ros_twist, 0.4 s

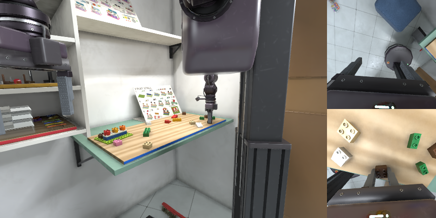R -5 -518 34, 0 0 -100, -26 -96 0, 31. L 347 350 259, 0 0 -100, 0 -100 0, 110. Base. Camera 100 560 308, 19 -97 -17, -98 -19 -4

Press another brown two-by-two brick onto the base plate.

right_twist: {linear: {x: 0.001, y: 0.001, z: 0.013}, angular: {x: 0.00, y: 0.00, z: 0.00}}
right_gripper: {position: 0.000}
left_twist: {linear: {x: 0.000, y: 0.000, z: 0.000}, angular: {x: 0.00, y: 0.00, z: 0.00}}
left_gripper: {position: 0.110}
cmd_vel: {linear: {x: 0.000, y: 0.000}, angular: {z: 0.000}}
